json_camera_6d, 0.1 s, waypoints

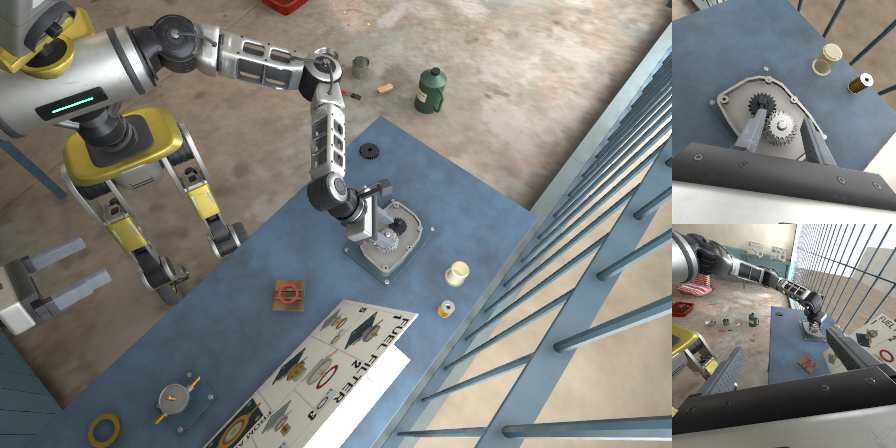R -384 56 632, 71 -47 52, 69 37 -62, 110. L 116 17 919, 64 37 67, -3 89 -46, 48. Base. Camera 905, 1 -46 -89
{"right": {"position": [-0.384, 0.056, 0.632], "rotation": [-0.095, -0.804, -0.587, 0.693, 0.370, -0.619], "gripper": 0.110}, "left": {"position": [0.116, 0.017, 0.919], "rotation": [0.769, -0.276, -0.576, -0.028, 0.886, -0.462], "gripper": 0.048}, "base": [0.000, 0.000, 0.000]}

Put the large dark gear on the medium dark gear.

{"right": {"position": [-0.384, 0.056, 0.632], "rotation": [-0.095, -0.804, -0.587, 0.693, 0.370, -0.619], "gripper": 0.110}, "left": {"position": [0.114, -0.032, 0.908], "rotation": [0.772, -0.273, -0.574, -0.028, 0.887, -0.460], "gripper": 0.076}, "base": [0.000, 0.000, 0.000]}
